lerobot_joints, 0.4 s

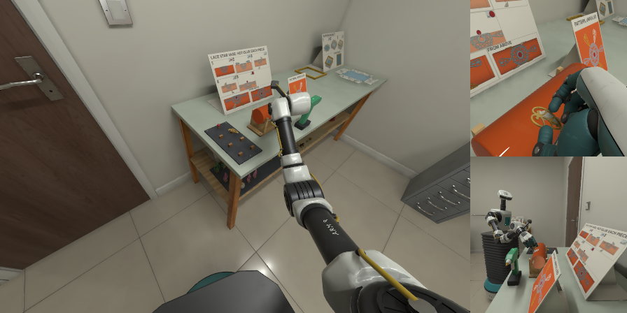R joints 55 24 76 6 -64 51, 729 -449 113, 54 19 -82, 62 -75 23, 9, tips 18 29 105, 18 64 107, 6 43 68, -10 41 61, -21 40 55. Torso joints 193. Base. Camera 163 -33 502, 62 -27 -74, -34 -94 6
{"j1.pos": 55.2, "j2.pos": 23.6, "j3.pos": 75.7, "j4.pos": 6.3, "j5.pos": -63.6, "j6.pos": 51.1, "grip.pos": 10, "thumb_x.pos": 17.7, "thumb_y.pos": 29.2, "thumb_z.pos": 105.4, "index_x.pos": 17.7, "index_y.pos": 63.5, "index_z.pos": 107.3, "middle_x.pos": 6.2, "middle_y.pos": 43.5, "middle_z.pos": 68.0, "ring_x.pos": -9.7, "ring_y.pos": 40.9, "ring_z.pos": 60.7, "little_x.pos": -21.3, "little_y.pos": 40.1, "little_z.pos": 55.1, "t1.pos": 193.3, "forward.pos": 0.0, "left.pos": 0.0, "turn_left.pos": 0.0}

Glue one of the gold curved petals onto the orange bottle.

{"j1.pos": 55.3, "j2.pos": 23.7, "j3.pos": 75.8, "j4.pos": 6.4, "j5.pos": -63.8, "j6.pos": 51.1, "grip.pos": 14, "thumb_x.pos": 17.5, "thumb_y.pos": 24.7, "thumb_z.pos": 106.4, "index_x.pos": 17.8, "index_y.pos": 66.2, "index_z.pos": 107.3, "middle_x.pos": 6.2, "middle_y.pos": 43.5, "middle_z.pos": 68.4, "ring_x.pos": -9.8, "ring_y.pos": 41.1, "ring_z.pos": 60.5, "little_x.pos": -20.7, "little_y.pos": 40.1, "little_z.pos": 55.4, "t1.pos": 193.1, "forward.pos": -0.1, "left.pos": 0.1, "turn_left.pos": 0.0}
